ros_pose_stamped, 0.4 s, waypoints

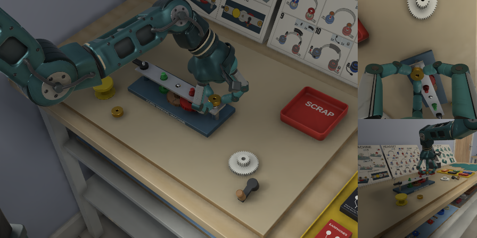R 369 -344 75, 0 0 -100, -7 100 0, 27, tips 0 -22 136, 19 11 136, -18 11 136. Base. Camera -441 -454 894, 67 16 -72, 13 -99 -9
pose: {position: {x: 0.3687, y: -0.3441, z: 0.0754}, orientation: {x: -0.036, y: 0.999, z: 0.001, w: 0.000}}
gripper: {position: 0.0271}
thumb: {thumb_x: 0.0000, thumb_y: -0.0225, thumb_z: 0.1358}
index: {index_x: 0.0190, index_y: 0.0109, index_z: 0.1357}
middle: {middle_x: -0.0184, middle_y: 0.0106, middle_z: 0.1356}
base: {forward: 0.0000, left: 0.0000, turn_left: 0.000}

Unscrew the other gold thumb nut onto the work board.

pose: {position: {x: 0.3686, y: -0.3445, z: 0.0756}, orientation: {x: 0.410, y: 0.912, z: -0.001, w: 0.002}}
gripper: {position: 0.0292}
thumb: {thumb_x: 0.0000, thumb_y: -0.0227, thumb_z: 0.1358}
index: {index_x: 0.0198, index_y: 0.0113, index_z: 0.1357}
middle: {middle_x: -0.0194, middle_y: 0.0106, middle_z: 0.1356}
base: {forward: 0.0000, left: 0.0000, turn_left: -0.001}
